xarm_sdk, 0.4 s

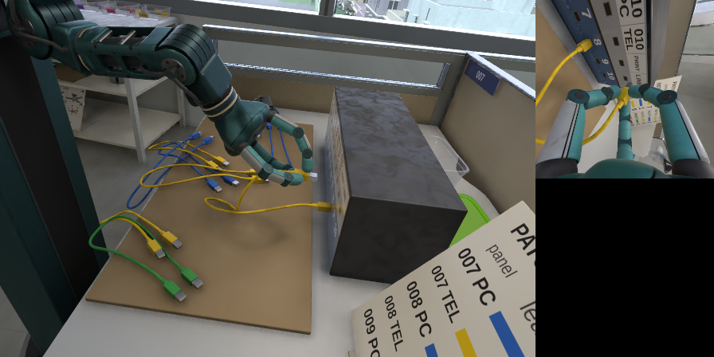R 435 -87 150, 83 -31 -47, 17 -66 74, 13, tips 0 -16 150, 13 7 151, -12 7 150. Base. Camera 394 -535 442, -2 82 -57, 100 7 7
arm.set_servo_cartesian([434.8, -87.5, 150.0, 122.6, -29.2, 52.1])
arm.set_gripper_position(74)
arm.move_thumb(0.0, -15.9, 150.2)
arm.move_index(12.8, 7.4, 150.8)
arm.move_middle(-11.8, 6.8, 150.0)
base.move(0.0, 0.0, 0.0)

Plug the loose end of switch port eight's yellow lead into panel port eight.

arm.set_servo_cartesian([463.0, -35.8, 117.9, 122.0, -29.5, 52.8])
arm.set_gripper_position(0)
arm.move_thumb(0.0, -1.4, 142.7)
arm.move_index(1.3, -5.1, 142.3)
arm.move_middle(-0.3, -6.7, 141.5)
